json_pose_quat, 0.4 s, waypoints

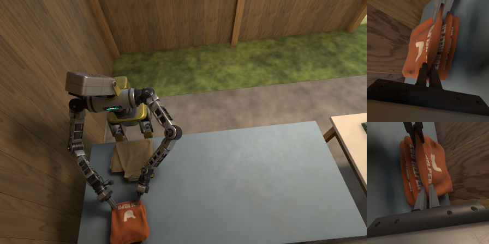R 636 -47 64, 71 52 -47, 53 4 85, 8. L 626 87 65, 78 -41 -47, -53 -4 -85, 7. Base. Camera 917 434 1426, -52 -1 -85, 9 99 -6
{"right": {"position": [0.636, -0.047, 0.064], "rotation": [0.163, 0.492, 0.703, 0.487], "gripper": 0.008}, "left": {"position": [0.626, 0.087, 0.065], "rotation": [0.201, -0.541, 0.663, -0.476], "gripper": 0.007}, "base": [0.000, 0.000, 0.000]}

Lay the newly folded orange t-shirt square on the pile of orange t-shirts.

{"right": {"position": [0.634, -0.048, 0.064], "rotation": [0.162, 0.492, 0.703, 0.486], "gripper": 0.022}, "left": {"position": [0.624, 0.087, 0.065], "rotation": [0.201, -0.542, 0.666, -0.472], "gripper": 0.022}}
